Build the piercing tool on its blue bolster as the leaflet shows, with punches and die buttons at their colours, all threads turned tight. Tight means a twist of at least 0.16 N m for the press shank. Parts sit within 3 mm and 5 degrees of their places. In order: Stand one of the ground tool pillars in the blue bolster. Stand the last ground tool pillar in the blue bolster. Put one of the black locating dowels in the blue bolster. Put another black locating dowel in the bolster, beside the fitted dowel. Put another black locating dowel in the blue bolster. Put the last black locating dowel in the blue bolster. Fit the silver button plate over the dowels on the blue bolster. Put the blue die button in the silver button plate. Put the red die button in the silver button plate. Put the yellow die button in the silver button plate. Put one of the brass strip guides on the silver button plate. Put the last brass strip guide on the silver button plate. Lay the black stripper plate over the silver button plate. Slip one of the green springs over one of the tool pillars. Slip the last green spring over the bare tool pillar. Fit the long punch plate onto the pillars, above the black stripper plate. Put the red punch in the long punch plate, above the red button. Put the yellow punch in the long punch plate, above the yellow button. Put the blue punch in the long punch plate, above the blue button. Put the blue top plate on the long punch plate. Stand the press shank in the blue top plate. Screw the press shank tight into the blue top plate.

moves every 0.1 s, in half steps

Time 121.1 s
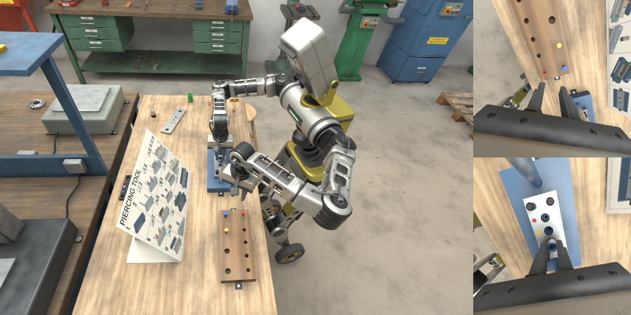C546 R493713452500600500400500493018e491667523 L513687383500600499410500544029e573642344

R500512500
R500512500
R500510500
R500510500
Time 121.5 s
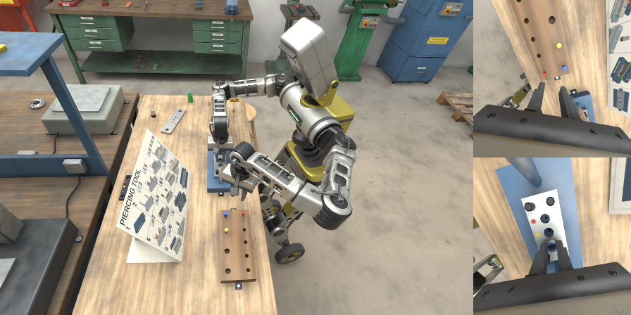C546 R493715452500600500400500493018e491668524 L513687383500600499410500544029e573642344

R500508500
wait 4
R500500500
hold
hold
R501500499500500500510
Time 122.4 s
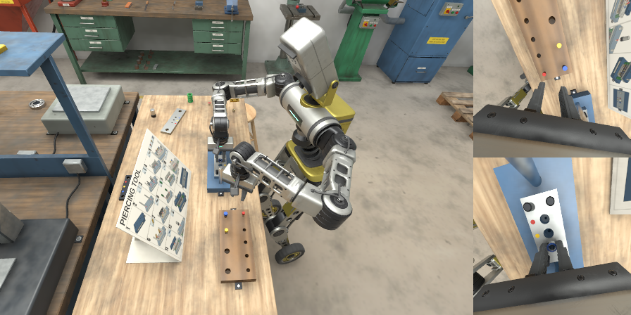C546 R493716452500600500400500493018e491668524 L513687383500600499410500544029e573642344

R501500499500500500509
hold
hold
R500492500
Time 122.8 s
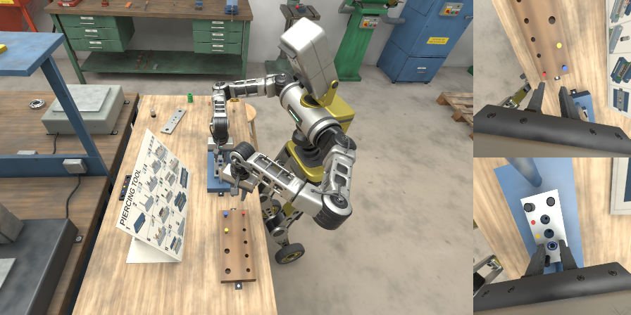C546 R494716452500600500400500493027e491668523 L513687383500600499410500544029e573642344

R500478500
R500454500
R500428500
R499412510e490434507
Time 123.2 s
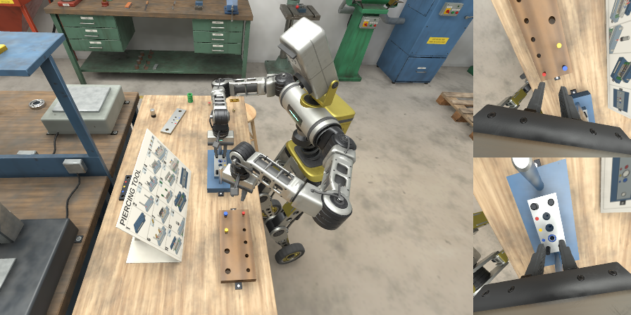C546 R494704452500600499400500493027e490664523 L513687383500600499410500544029e573642344

R496406529e494416524
R490424558e502428557
R484458588e514464586
R481486607e526492602
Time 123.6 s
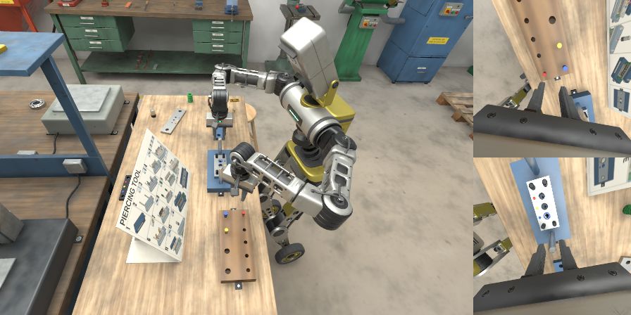C546 R491691466500600500400500493027e491651534 L513688382500600500410500544029e573642344

R479496611e536500606
R479500611501500499503e544502603
R479500611
R479500611
